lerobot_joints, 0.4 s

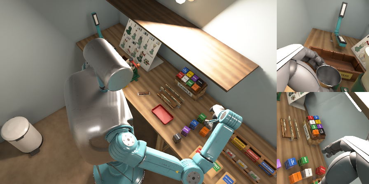R joints 64 37 -36 88 77 -87 -23, 539 -200 1135, 1 0 -100, 51 86 0, 96, tips 15 -11 123, 24 104 125, 6 105 126. L joints -31 11 11 112 -49 -71 160, 235 528 864, 65 51 -57, 62 -79 0, 48, tips 15 -14 124, 23 -77 125, 6 -77 125. Torso joints 400. Base. Camera 6 -540 2069, 20 56 -81, 94 -34 -1
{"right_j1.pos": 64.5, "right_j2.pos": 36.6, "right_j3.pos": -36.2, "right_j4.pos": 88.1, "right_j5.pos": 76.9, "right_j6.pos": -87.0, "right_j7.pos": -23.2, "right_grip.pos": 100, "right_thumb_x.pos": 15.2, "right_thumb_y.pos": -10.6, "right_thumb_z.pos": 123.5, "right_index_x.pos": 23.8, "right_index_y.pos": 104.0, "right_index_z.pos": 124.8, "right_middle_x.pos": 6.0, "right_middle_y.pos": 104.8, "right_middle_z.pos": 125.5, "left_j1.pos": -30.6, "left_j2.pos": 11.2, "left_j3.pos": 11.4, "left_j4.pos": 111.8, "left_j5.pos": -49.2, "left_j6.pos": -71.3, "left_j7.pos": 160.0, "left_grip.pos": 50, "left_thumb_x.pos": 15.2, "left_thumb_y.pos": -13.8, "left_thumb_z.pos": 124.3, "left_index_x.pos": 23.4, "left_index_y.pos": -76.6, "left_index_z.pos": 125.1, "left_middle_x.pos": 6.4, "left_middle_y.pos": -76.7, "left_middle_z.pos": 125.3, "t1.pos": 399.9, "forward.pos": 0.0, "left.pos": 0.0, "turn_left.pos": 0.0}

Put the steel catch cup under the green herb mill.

{"right_j1.pos": 64.5, "right_j2.pos": 36.6, "right_j3.pos": -36.2, "right_j4.pos": 88.1, "right_j5.pos": 76.9, "right_j6.pos": -87.0, "right_j7.pos": -23.2, "right_grip.pos": 100, "right_thumb_x.pos": 15.8, "right_thumb_y.pos": -10.9, "right_thumb_z.pos": 124.0, "right_index_x.pos": 24.0, "right_index_y.pos": 105.0, "right_index_z.pos": 125.3, "right_middle_x.pos": 6.0, "right_middle_y.pos": 104.7, "right_middle_z.pos": 125.6, "left_j1.pos": -30.1, "left_j2.pos": 10.9, "left_j3.pos": 11.1, "left_j4.pos": 111.0, "left_j5.pos": -49.7, "left_j6.pos": -71.0, "left_j7.pos": 160.4, "left_grip.pos": 34, "left_thumb_x.pos": 16.1, "left_thumb_y.pos": -26.7, "left_thumb_z.pos": 122.6, "left_index_x.pos": 22.8, "left_index_y.pos": -69.5, "left_index_z.pos": 124.1, "left_middle_x.pos": 6.3, "left_middle_y.pos": -69.7, "left_middle_z.pos": 123.4, "t1.pos": 399.9, "forward.pos": 0.0, "left.pos": 0.0, "turn_left.pos": 0.0}
